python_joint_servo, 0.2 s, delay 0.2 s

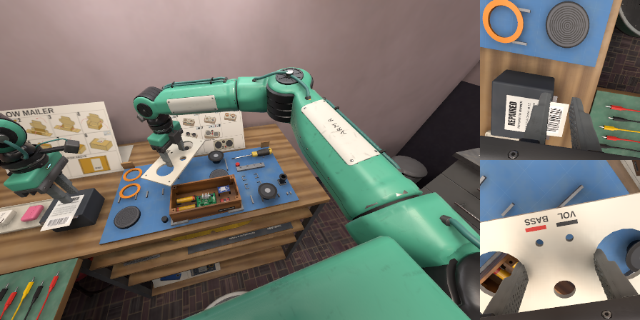R joints 100 4 -103 71 103 -85 13, 641 57 152, 0 -6 -100, 79 -61 3, 71. L joints 93 63 -86 110 -86 96 -48, 538 343 181, -1 0 -100, -100 8 1, 22. Torso joints 582. Base. Camera 134 -23 576, 68 -23 -70, -32 -95 0
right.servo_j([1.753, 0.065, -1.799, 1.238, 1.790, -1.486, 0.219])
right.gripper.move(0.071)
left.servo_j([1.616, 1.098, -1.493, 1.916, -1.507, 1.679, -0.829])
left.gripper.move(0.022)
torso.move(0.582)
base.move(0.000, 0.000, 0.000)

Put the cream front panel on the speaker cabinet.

right.servo_j([1.746, 0.151, -1.789, 1.413, 1.760, -1.455, -0.194])
right.gripper.move(0.061)
